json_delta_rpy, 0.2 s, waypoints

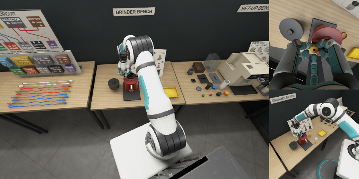R 705 -60 230, 0 0 -100, -87 -50 0, 32, tips 0 -24 147, 23 -8 146, 14 19 146, -14 19 146, -23 -8 147. Base. Camera 10 157 1007, 52 -24 -82, -41 -91 0

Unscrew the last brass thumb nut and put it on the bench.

{"arm": {"position": {"x": 0.8, "y": -0.3, "z": -8.1}, "rotation": {"roll": -0.1, "pitch": 0.1, "yaw": -19.0}, "grip": 0.21, "thumb": {"thumb_x": 0.0, "thumb_y": -0.2, "thumb_z": 0.1}, "index": {"index_x": 0.3, "index_y": -0.2, "index_z": 0.1}, "middle": {"middle_x": 0.1, "middle_y": 0.3, "middle_z": 0.1}, "ring": {"ring_x": -0.1, "ring_y": 0.3, "ring_z": 0.1}, "little": {"little_x": -0.3, "little_y": -0.2, "little_z": 0.1}}, "base": {"forward": 0.1, "left": 0.1, "turn_left": 0.0}}
